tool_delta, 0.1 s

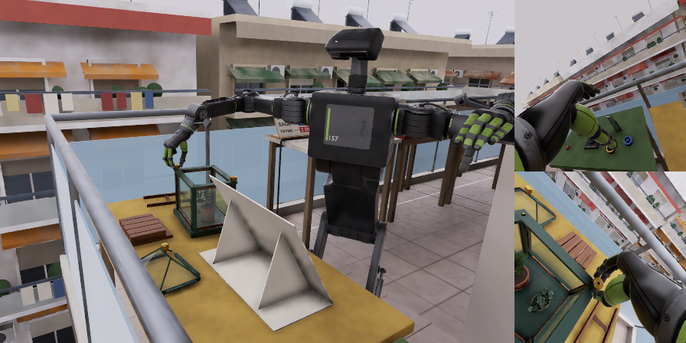R -302 397 1366, 0 100 0, -76 0 -65, 18, tips 14 30 124, 24 64 125, 6 62 124, -10 43 56, -22 42 51. L 419 167 707, -52 78 -34, 49 60 63, 96, tips 15 12 123, 21 -106 124, 4 -106 125, -13 -107 122, -28 -104 102. Base. Camera 609, 1 29 96, 100 -3 0

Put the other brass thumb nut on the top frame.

R500500502500500500506t500496500i499504500m500504500r500500500l501500500 L500500500500500500500i500500500m500500500 B500500500
